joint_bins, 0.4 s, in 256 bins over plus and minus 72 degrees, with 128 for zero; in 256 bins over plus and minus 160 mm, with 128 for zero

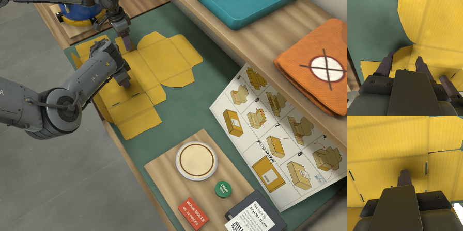R joints 26 10 -59 64 -35 -58 88, 455 -34 817, 21 0 -98, 0 -100 0, 0. L joints 25 0 -10 50 -27 -69 31, 553 142 843, 6 -10 -99, -7 -99 9, 64. Torso joints 622. Base. Camera 264 -652 1638, 28 41 -87, 83 -56 -1

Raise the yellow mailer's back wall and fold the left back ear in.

128 128 128 128 128 128 128 0 127 128 114 136 136 121 134 173 128 128 128 128
